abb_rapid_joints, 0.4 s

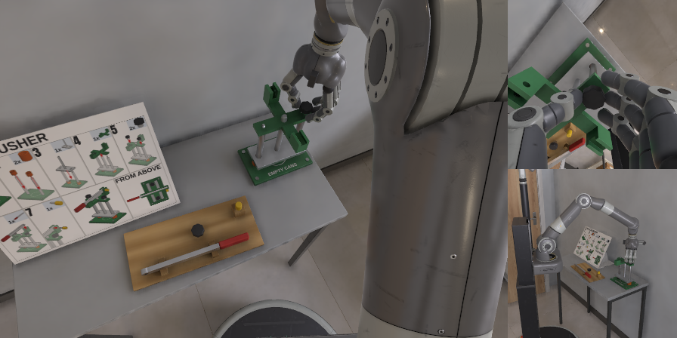R joints -6 38 -12 85 -10 68 88, 680 -21 225, 0 0 -100, -41 -91 0, 28, tips 0 -25 176, 30 20 177, 0 27 178, -30 20 177. Torso joints 787. Base. Camera 169 170 804, 49 -8 -87, -4 -100 7
MoveAbsJ [-6.1,37.7,-11.8,84.9,-10.2,68.3,87.6], vmax, fine, tool0;
g_MoveTo 28.5;
Set_thumb [0.0,-25.0,175.7];
Set_index [30.3,19.6,176.8];
Set_middle [0.0,26.8,178.2];
Set_ring [-30.3,19.6,177.2];
Set_torso [787.1];
Set_base [0.0,0.0,0.0];

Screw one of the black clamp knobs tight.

MoveAbsJ [-14.5,39.4,-24.4,84.9,-1.4,69.8,131.3], vmax, fine, tool0;
g_MoveTo 13.6;
Set_thumb [0.0,-18.6,173.8];
Set_index [30.3,19.5,176.7];
Set_middle [0.0,20.6,176.4];
Set_ring [-30.3,19.9,177.3];
Set_base [-0.1,0.0,0.0];
